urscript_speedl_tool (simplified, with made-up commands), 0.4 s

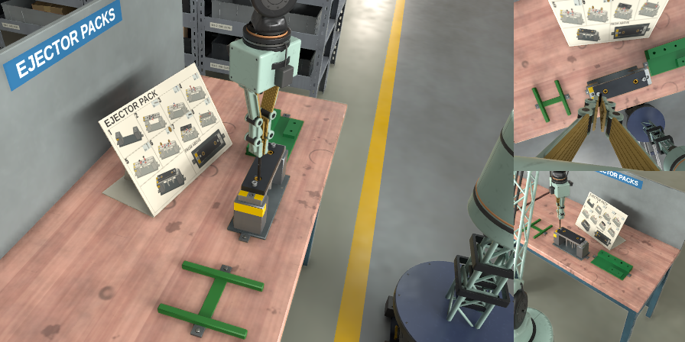R 39 577 811, 0 100 1, 68 -1 73, 4. Camera 821, 4 63 78, 100 -6 0

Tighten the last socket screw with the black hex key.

speedl(in_tool([-0.014, -0.026, 0.006, -0.01, -0.01, -1.11]), a=5)
rq_move(255)
